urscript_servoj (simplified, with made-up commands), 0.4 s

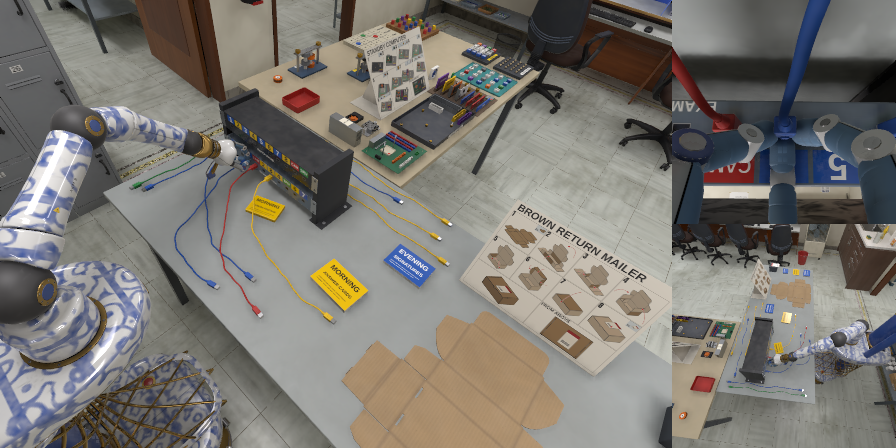R joints -44 66 -24 74 -66 8 43, 734 289 87, 74 2 -67, 31 88 36, 5, tips 0 -13 144, 13 7 145, -4 1 145. Torso joints 588. Base. Camera 188 -579 944, 51 39 -77, 69 -72 8
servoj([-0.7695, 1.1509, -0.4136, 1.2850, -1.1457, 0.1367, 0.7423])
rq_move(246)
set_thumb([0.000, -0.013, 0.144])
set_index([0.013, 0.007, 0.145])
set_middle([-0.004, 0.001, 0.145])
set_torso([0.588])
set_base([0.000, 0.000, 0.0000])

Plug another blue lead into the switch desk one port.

servoj([-0.7918, 1.1543, -0.4458, 1.2993, -1.1465, 0.1179, 0.7686])
rq_move(255)
set_thumb([0.000, -0.014, 0.144])
set_index([0.014, 0.007, 0.145])
set_middle([-0.005, 0.001, 0.145])
set_base([0.000, 0.000, -0.0002])
